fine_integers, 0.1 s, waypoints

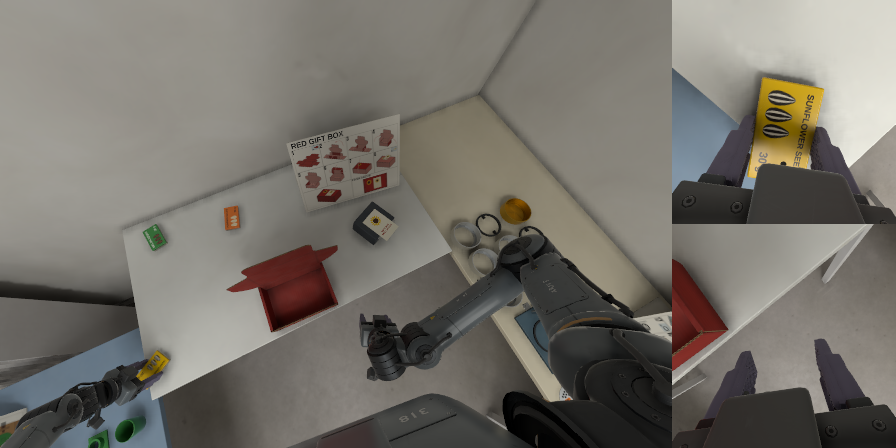R 184 -128 152, 36 -13 -93, -34 -94 0, 61. L 253 610 22, 17 -20 -97, -76 -66 0, 58. Base. Camera 213 -17 967, 35 -11 -93, -30 -95 0
18445,-12756,15237,29710,-5264,5850,6097,25297,61015,2167,27395,-12501,3604,5753,0,0,0

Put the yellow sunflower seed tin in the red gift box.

18521,-12783,15186,29739,-5150,5845,6096,25306,60970,2202,27411,-12495,3595,1753,-4,26,-5
